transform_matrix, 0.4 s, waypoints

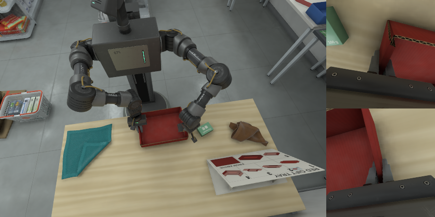R 475 -21 38, 32 0 -95, 1 -100 0, 10. L 504 269 32, -25 0 -97, 0 -100 0, 9. Base. Camera 826 97 995, -45 5 -89, 16 99 -2
right matrix: 0.946 0.005 0.323 0.475 0.006 -1.000 -0.001 -0.021 0.323 0.003 -0.946 0.038; gripper: 0.010
left matrix: 0.967 0.004 -0.255 0.504 0.004 -1.000 -0.001 0.269 -0.255 0.000 -0.967 0.032; gripper: 0.009
base: 0.000 0.000 0.000

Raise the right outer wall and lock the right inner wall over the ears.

right matrix: 0.876 0.003 0.482 0.477 0.002 -1.000 0.003 -0.020 0.482 -0.002 -0.876 0.040; gripper: 0.008
left matrix: 0.966 0.000 -0.259 0.503 -0.001 -1.000 -0.002 0.268 -0.259 0.002 -0.966 0.032; gripper: 0.004
